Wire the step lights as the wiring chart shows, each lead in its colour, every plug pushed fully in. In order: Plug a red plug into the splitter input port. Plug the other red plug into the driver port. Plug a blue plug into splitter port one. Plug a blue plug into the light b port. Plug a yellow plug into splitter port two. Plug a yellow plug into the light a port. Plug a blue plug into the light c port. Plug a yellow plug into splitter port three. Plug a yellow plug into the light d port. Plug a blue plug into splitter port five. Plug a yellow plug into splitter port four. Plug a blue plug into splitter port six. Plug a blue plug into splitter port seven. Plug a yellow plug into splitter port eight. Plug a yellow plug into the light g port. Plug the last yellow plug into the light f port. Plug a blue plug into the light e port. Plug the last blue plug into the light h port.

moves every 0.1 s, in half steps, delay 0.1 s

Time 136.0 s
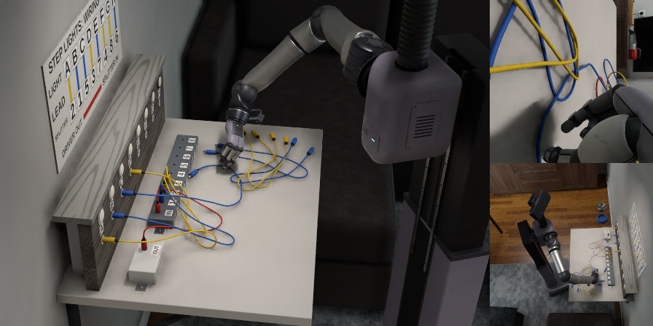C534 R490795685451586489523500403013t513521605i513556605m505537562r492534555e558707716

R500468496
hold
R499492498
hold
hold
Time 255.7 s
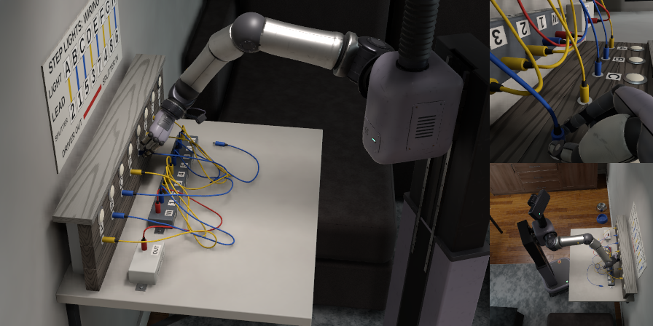C534 R440775667438578506489499401002t513529604i515548606m505538553r491536547e506687656

R514486498t500497500i500502500
R530468498500500500500t500496500i500503500
R556450504t500491500i499511499m500499504r500499504e522426499
R580440517t499494500i498509499m500500505r500498505
R597454547497498499500i498505499m500500505r500498506
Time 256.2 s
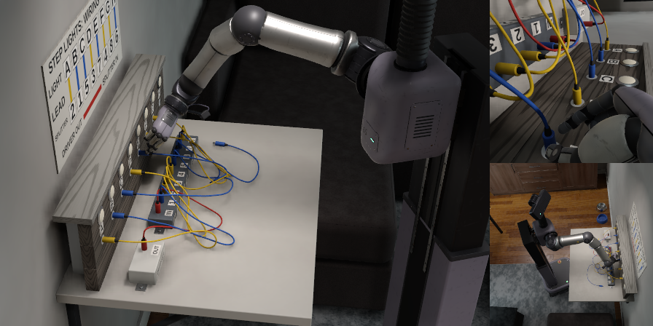C534 R444771667438578506489499401010t513523604i514554606m505537554r491536548e508681656

R606476578497496499500m500500505r500499504
R610494600497494499500m500500502r500499503
R608502612497492499500m500500502r500500502
R605504615496490500500m500500502
R604508618496490500500r500500501
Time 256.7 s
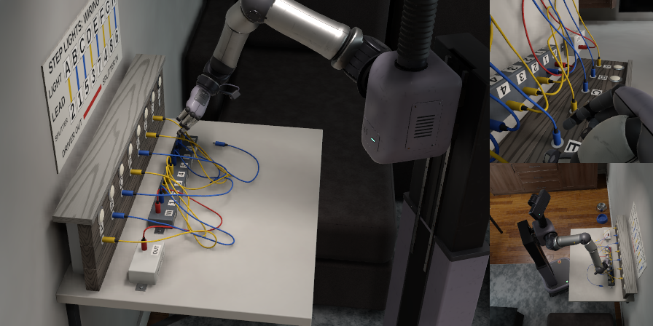C534 R465765683438578503492498400016t512519604i513559606m505537560r491534554e513672665

R599522616496490500500
R593542612497492499500m500500501
R578574592497492499500
R560600572497494499500
R539610544
